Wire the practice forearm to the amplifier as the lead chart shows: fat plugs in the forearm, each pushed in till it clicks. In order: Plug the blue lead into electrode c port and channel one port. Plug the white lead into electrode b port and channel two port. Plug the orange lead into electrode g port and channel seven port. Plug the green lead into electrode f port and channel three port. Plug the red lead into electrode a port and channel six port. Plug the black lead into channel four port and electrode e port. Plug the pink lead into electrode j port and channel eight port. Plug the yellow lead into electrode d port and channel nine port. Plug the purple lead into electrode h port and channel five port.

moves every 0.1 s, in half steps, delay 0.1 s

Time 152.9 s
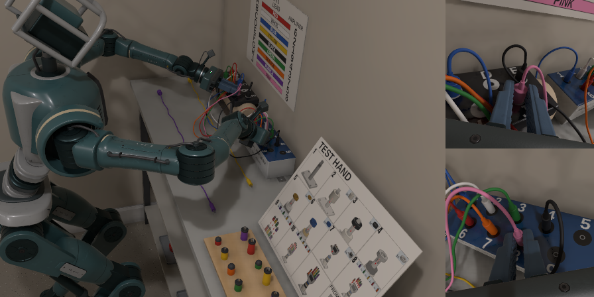C534 R541723583550561562578500437010e490674480 L521715648592529474474497403016e399688681

R502502500498502500500 L500504500500500502500
hold
R502500500500500500500
hold
hold
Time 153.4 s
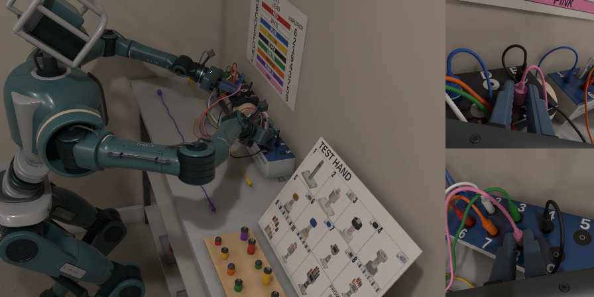C534 R541723583550561561578500437010e490674480 L521715647592529474474498403016e399688681

R502500500500500500510 L500502500500500502510
R502500500500500500507 L500502500500500502507
hold
L500502500
R498496500 L498498500
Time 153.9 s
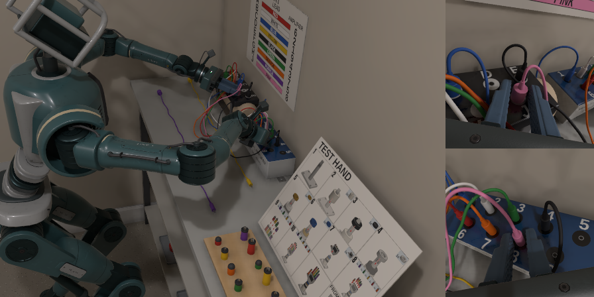C534 R542723583550561561578500437017e490674479 L521716648592530474474498403023e399688681

R492476492 L485476506
R484448483 L468448514e464458514
R475426473498500500500 L451430528504500501500
R470420466494498501500 L442430540508502506500
R470434466484492502500 L441444549514508515500
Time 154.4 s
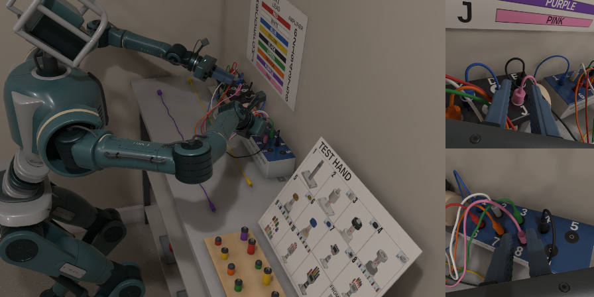C534 R538712579550562561577499437017e488670475 L514705652592531475474499403023e393680683

R472450469472486502500e485452489 L445460548522514524500
R477468472468482503500e490456502 L453474546525516527500
R480480476466482506500 L457484547525516527500
R482490477466484506500 L461492546525514527500
R485494479466484506500 L464498547527514527500
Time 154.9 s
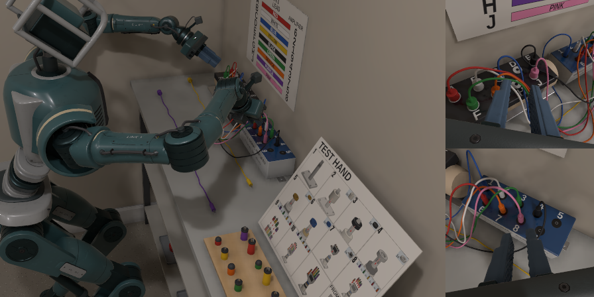C534 R531701570539579547586487451017e485658473 L500696666578557473460512409023e382672685

R485498479468482505500 L466502547527514527500
R489500480468482505500 L468506547525514527500
R490506482468484503500 L470508548525514527500
R492508481468484503504 L472510548527514527500
R494510481466484504500 L472514548527514527500
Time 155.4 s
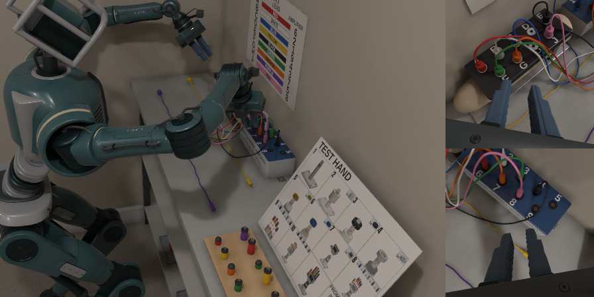C534 R528701566531590530592479468018e485654478 L492697677560577479446520418023e384669684

R494512481466484506500 L472516548527514527500
R494516483468484505500 L474520547525512527500
R494518483468484505500 L476522547525512527500e522480491
R496518482468484503500 L476522547527514527500
R496520482466484504500 L476524549527514527500
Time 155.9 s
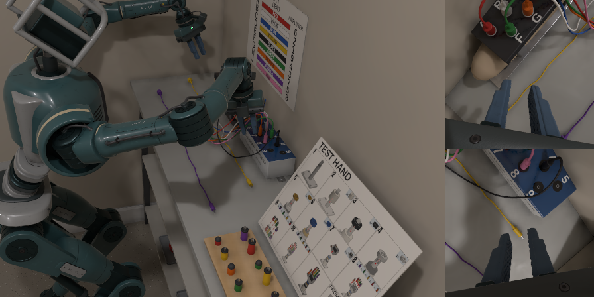C534 R526705561523597506597477489021e486652486 L485702689538592492431523431023e390665682

R498524484468484503500 L478528546524514525500
R498526484468484505500e503494540 L478530546525514527500
R498528484468484505500 L480532546527514527500
R500528484468484503500 L482534545527514527500
R503532485466484504500 L484538545526514525500
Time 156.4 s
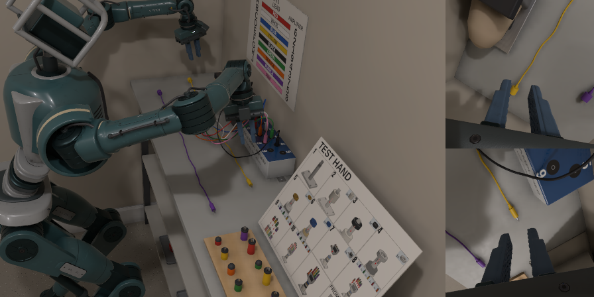C534 R526711557520596481598481510021e487650496 L479709702515598511418519446023e397663680

R503536487466484504500 L483542543526514525500
R503540487468484503500 L485546542527512527500
R505544487468484503500 L487550542525512527500
R507552488468484505500 L492556537525514527500
R508558492468484505500 L494560534524514525500
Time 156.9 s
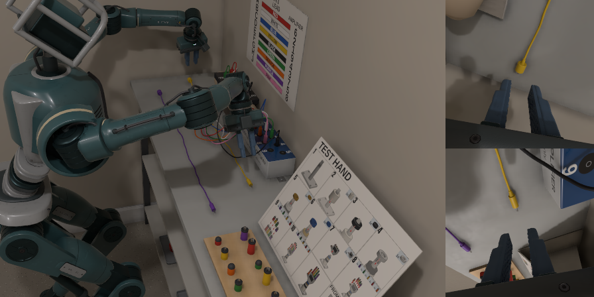C534 R527721553521587456595491529021e489654507 L475721713495594533409509460023e404665678

R507556494474486504500 L498560525521512522500
R508550498480488503500 L502554516518510516500
R506530499490494500500 L503532505511506510500
hold
L500500500
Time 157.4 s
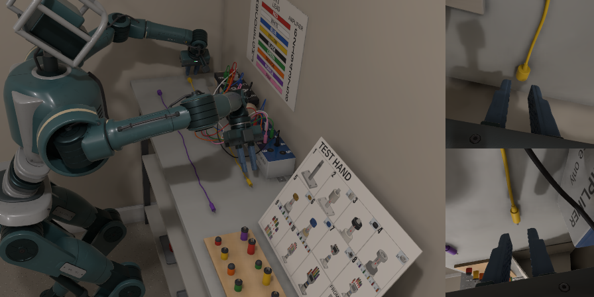C534 R528733552524579443592500539021e490662517 L475733718484587548405499469023e411671675

R500498500500500500500
hold
R500504500 L500504500
R499524496500502500500 L497522503500498500500
R500544492500504500500 L495542503500496500500
R501544494 L497542503500496500500
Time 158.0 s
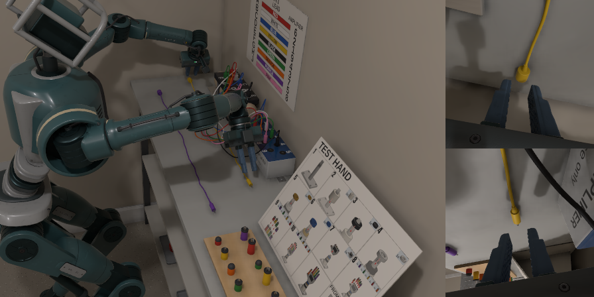C534 R528734551524579443592500538021e490663517 L474735718484587547405499469023e412671675

R500530498 L498530500
R500518500 L500518500
R500514500 L500514500
hold
L500502500
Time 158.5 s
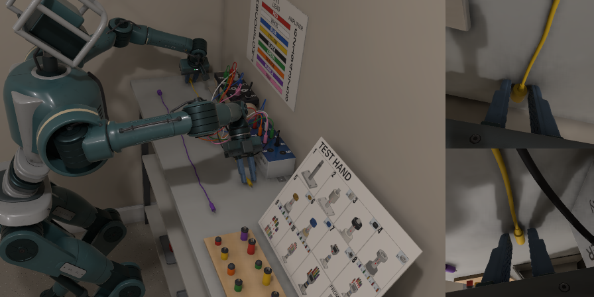C534 R528742551523579443593500537021e491667518 L474743718483586547406499467023e413675675

R500500500500500500479 L500502500500500500477
hold
hold
hold
R500496502 L500498500
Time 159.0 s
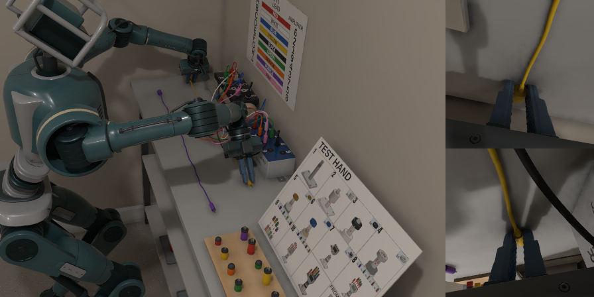C534 R528742551523579443593500537010e491667518 L474743718483586547406499467016e413675675

R499474504 L503476495
R500446508502500500500 L509448486500500498500
R503420512510504498500 L518422471494496493500
R506406515520510497500 L527412459489492488500e502454491
R508406519526514498500 L537412448486490485500
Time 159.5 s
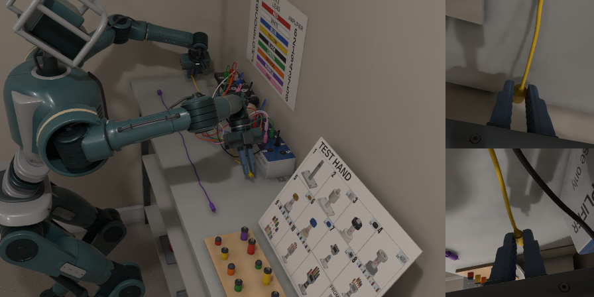C534 R529732552523580445593498536010e490662517 L476733715484588546406501466016e412671675

R513416520530516497500e490456474 L544418441484488483500
R515428521532516495500 L551426435481488480500
R515438521534516494500 L552430432479486478500
R517450519534518494500 L554436430478486476500
R517456519534518494500 L557442429478484474500
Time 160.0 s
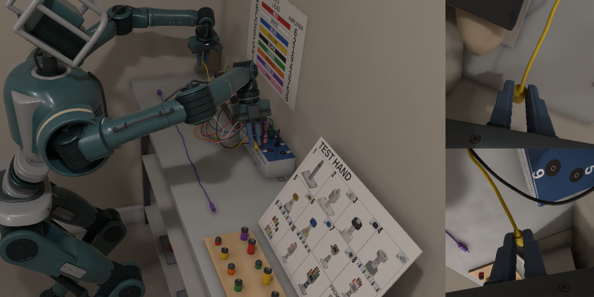C534 R532711557520592465597487521010e488652509 L488712700496595530411510455016e416661670

R515462519534516494500 L556450432476484475500
R517466521534516494500 L554454434476484475500
R517476519534516496500 L552460441476484475500
R517478519534516496500 L551466445476484475500
R514482517534516494500 L549474446476484475500
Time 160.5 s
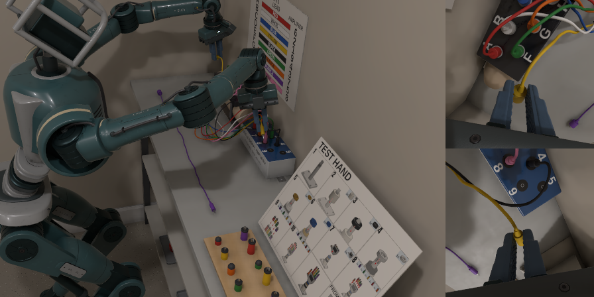C534 R536702563521597491598479500010e488650501 L502699682515598510422518440016e421658665

R514486517532518495500 L546478450478484474500
R514488517534518496500 L543480453478484474500
R514492515534516496500 L540484458475484473500
R514496515534516494500 L538490460475484473500
R514498515534516494500 L539494464476486475500
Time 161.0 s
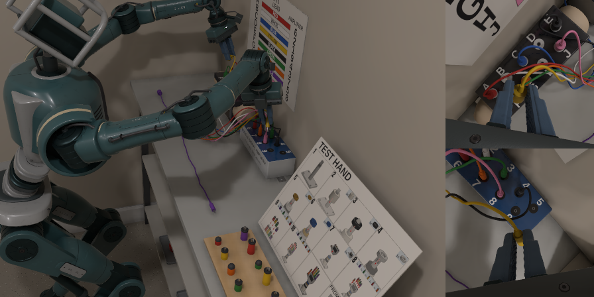C534 R540698567526595517595478478010e488652493 L514693669537593494437520425016e421659666

R514502515534516496500 L535496467478486474500
R513504513534518496500 L534500468476484475500
R513508513532518495500 L530502470475484473500
R513510513534516494500 L529508475475484473500
R511516512534516494500 L526512480478484474500
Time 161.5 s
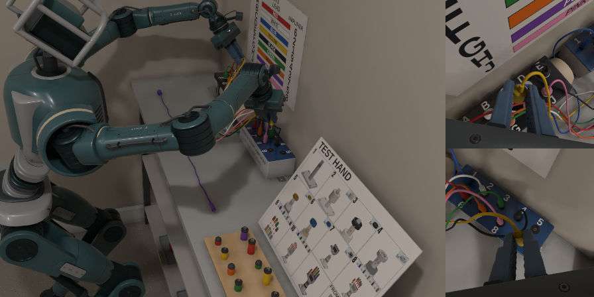C534 R544699571536584541588484456010e488658482 L524693659561577481455514412016e416666671

R511520510534518494500 L525516482478484474500e477522518
R511526510534518496500e496522472 L523522484476484475500e477526518
R511532510532516497500 L520530487476484475500
R509546510528512496500 L516546488480488478500
R506560509522510497500 L512558491486490483500
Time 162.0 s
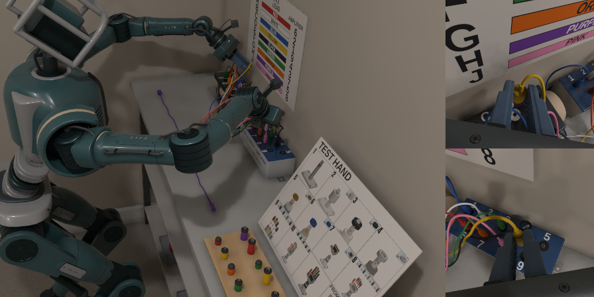C534 R547705574546568557580495441010e487664476 L530698655578559478469505405016e412672675

R505560505 L509560494489494490500
R502552501504502499500 L504554499
R500540500 L500542502
R500530500 L499530502
R500516500 L498518500
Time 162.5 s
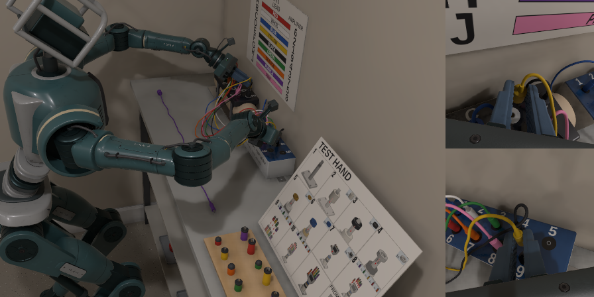C534 R547719575550561561578500437010e488671474 L531712654584550477474499403016e411680676

R500508500
hold
hold
R497500497498500500500 L497502503
R494492493 L491494506497500505500
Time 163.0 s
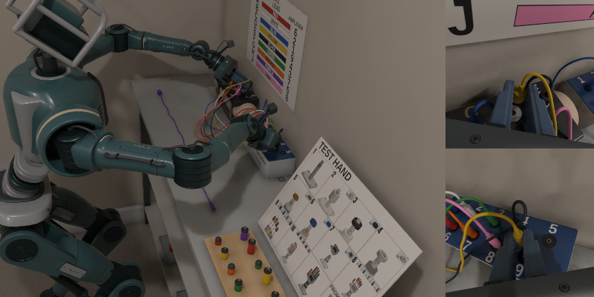C534 R547720575550560562578500437010e488672474 L531713654584549477474500403016e411681676

R491492488500500500500 L483492508
R489492488 L479492507
R491498490 L482498504
R495502495 L491504504
R498508499e500498500 L497508503
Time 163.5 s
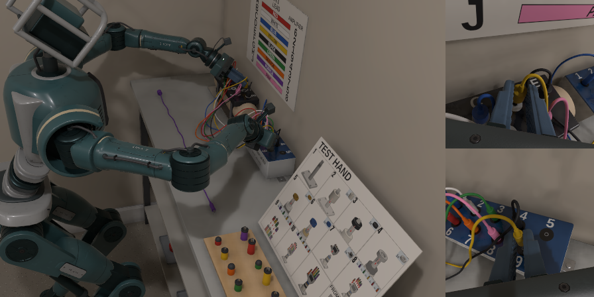C534 R545719572551560562578499437010e487672471 L527712655583551477474498403016e407680678

R500512498e500498500 L498512500
R502512500 L498514500
R500514500 L500516500
R500512500
L500514500
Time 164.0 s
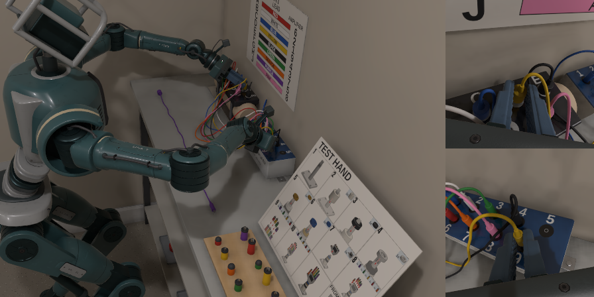C534 R545721572551560562578499437010e487673471 L527713655584550477474499403016e407681678

hold
hold
R502514500
R502520500 L500516500
R500526498497502503500 L500524500499500506500
R500530498495502505500 L498532500500500508500
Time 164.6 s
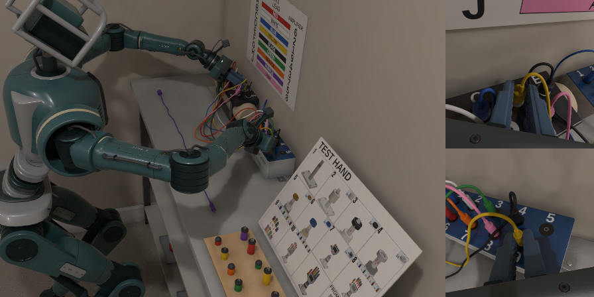C534 R545722572551559562578499437010e487674471 L527714656584549477474499403016e407681678

R499538496494500508500 L498540500498502511500
R499542496492500510500 L498544500498502511500
R499538496 L498544500
R497534495 L496534501
R499524496495500505500 L498526500500500508500
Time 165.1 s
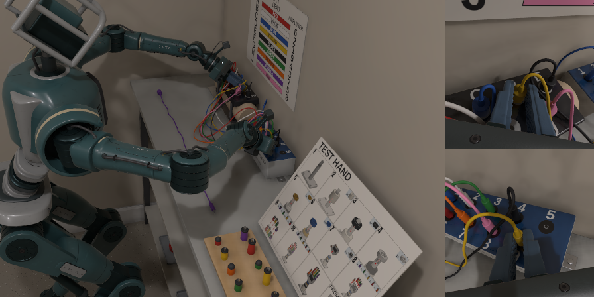C534 R545723572550560562578500437010e487674471 L527715656583550476474498403016e407682678

R500514498497500503500 L498514500501500506500
R500508498496500501500 L500508500501500504500
R500502500 L500504500500500502500
R500502500498502500500 L500502500
L500502500500500500500
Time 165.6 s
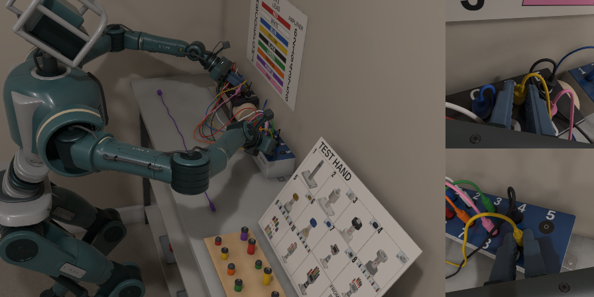C534 R545723572550561562578499437010e487674471 L527715656583551477474498403016e407682678

R500502498500500500500
hold
hold
R500502500500500500510 L500502500500500500510
R500502500500500500507 L500502500500500500508
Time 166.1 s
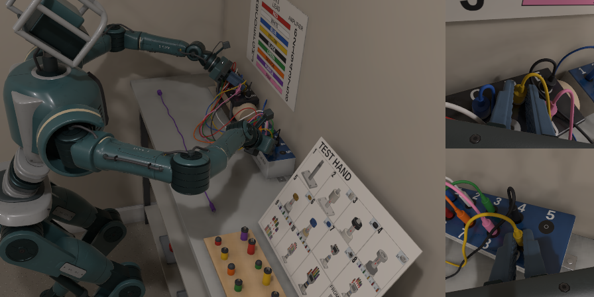C534 R545723572551561561578499437010e487674471 L527715656583551477474498403016e407682678

hold
hold
R500494498 L496496501
R491472490e493482489 L484474504
R481446480e483466473 L469448509
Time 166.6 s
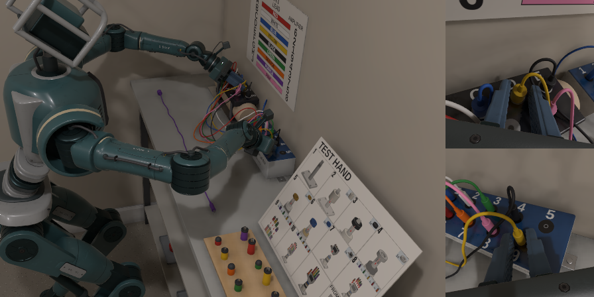C534 R545723572551561561578499437017e487674471 L527715655583551477474499403024e407682678

R464424467498498500500e474464459 L448428514500502500500
R453422457492496502500 L429426514503504503500
R448434453482492504500 L420436517511508512500
R446450453472488504500 L416452519519514520500
R446470455466484506500 L419472521524518525500
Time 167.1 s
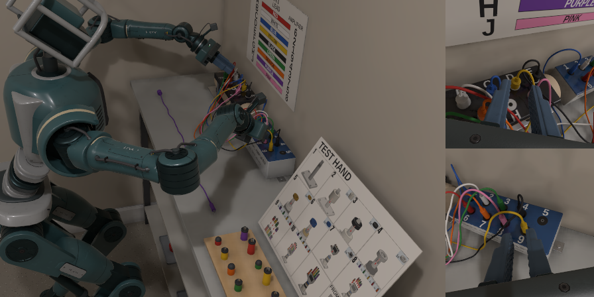C534 R534705562548566558580495440017e479664459 L510698660579556477471502404024e391674683

R451482458465482508500 L423484520525518527500e466470504
R456490459463482509500 L428492519525518527500
R458494462463482507500 L432498518525518527500
R461500464464482506500e495474505 L433506522525518527500
R463504463465484508500 L435510521525518527500
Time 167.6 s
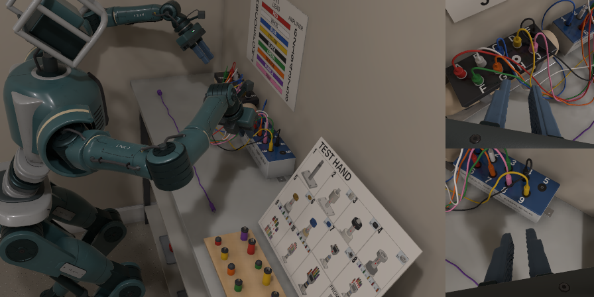C534 R523701552537583542588484455017e477660458 L493694664562575480456513411024e385669684

R465508465465484508500 L439514520525518527500
R468510466464484506500 L441516522525516527500
R468514466464484506500 L443518521524516525500
R470516466464484506500 L443522521524516525500
R472518468465484508500 L446524523524518525500
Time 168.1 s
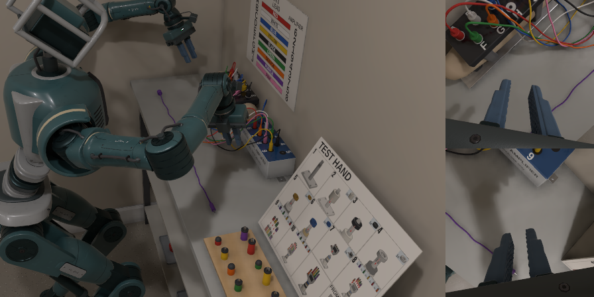C534 R513703541526595516595478476017e477654461 L475698671538592492437519424024e381666684

R472520468465484508500 L448526522524518525500
R474524467464484506500 L448530522525516527500
R476524469466484506500 L450532522524516525500
R476528469464484506500 L452536523524516525500
R477530471465484508500e510488526 L454538523524516525500
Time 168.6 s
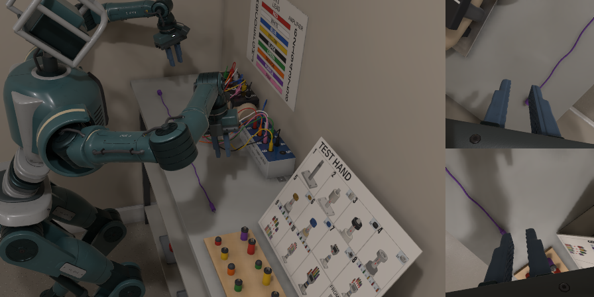C534 R507708534520598491598480495017e478653465 L462705676518598507424519438024e380666684

R481534470465484508500 L456542525525516527500
R483536471466484506500 L460544524525516527500
R483542473466484506500 L462548523524516525500
R486546475464484506500 L466552522524518525500
R491554478464484506500 L470560521524518525500e510506500
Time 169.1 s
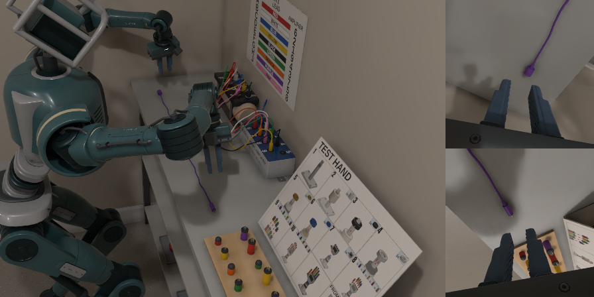C534 R502717526517592464598487516017e482651472 L451716682498596527412511455024e379668685

R496560482466484506500 L477568518524516525500
R499560488473488506500 L489564513521514520500
R503552493479490505500 L496556509516510515500
R503532497488494503500 L499534504508506508500
hold
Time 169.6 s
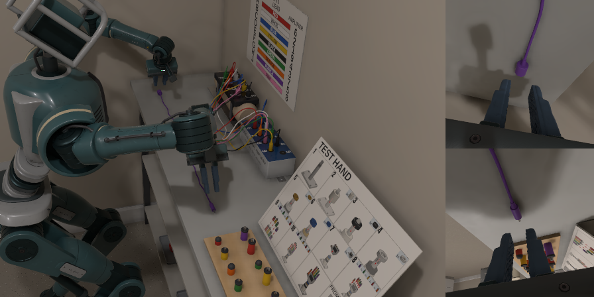C534 R500732522519580443595499530017e488656485 L446732687485587547405501468024e384671685

L500500500
hold
R500504500 L500504502
R501522496e502504508 L499522504500498500500
R502540491 L497540507500496500500
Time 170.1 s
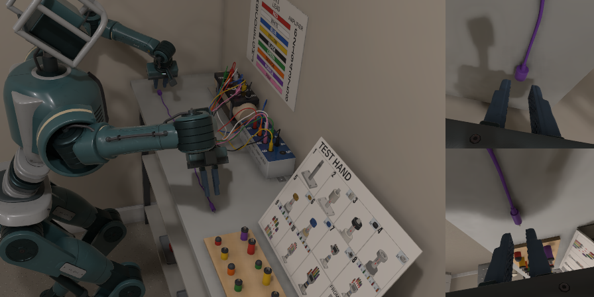C534 R501733522519579442595500531017e488657486 L446734687485587548405500470024e385672684

R503538493 L497542505
R501530496 L499530502
R498520500 L500518500
R500512500 L502512500
R500506500
